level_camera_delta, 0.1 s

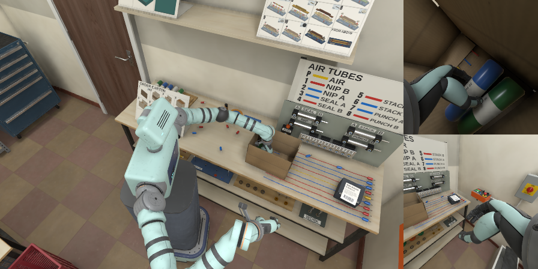R 204 893 322, 8 82 57, 99 0 -15, 32, tips 13 17 105, 18 62 106, 4 62 105. L 344 1282 886, -37 90 23, -76 -44 48, 29, tips 13 -18 105, 18 -60 105, 3 -59 106. Base. Camera 1323, -3 77 64, 100 4 0

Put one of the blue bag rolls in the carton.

R500500500500500500499t500500500i500500500m500500500 L499508501500500500485t501484496i499510498m500506498 B500500500
